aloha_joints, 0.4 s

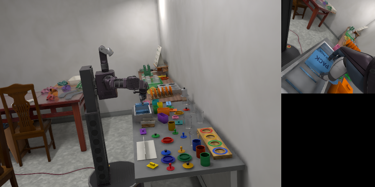R joints 105 62 -119 137 99 -39 -27, 317 -95 134, 0 0 -100, -3 100 0, 26, tips 13 12 105, 13 65 105, 5 38 53, -8 35 47, -18 34 43. Torso joints 648. Base. Camera 106 -2100 752, 10 96 -25, 98 -13 -11
[1.828, 1.077, -2.081, 2.386, 1.736, -0.688, -0.477, 0.33, 0.013, 0.012, 0.105, 0.013, 0.065, 0.105, 0.005, 0.038, 0.053, -0.008, 0.035, 0.047, -0.018, 0.034, 0.043, 0.648, 0.000, 0.000, 0.000]

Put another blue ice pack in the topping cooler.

[1.844, 1.080, -2.079, 2.391, 1.750, -0.696, -0.476, 0.14, 0.015, 0.035, 0.100, 0.015, 0.043, 0.100, 0.005, 0.038, 0.053, -0.008, 0.035, 0.048, -0.018, 0.034, 0.043, 0.622, 0.000, 0.000, 0.000]
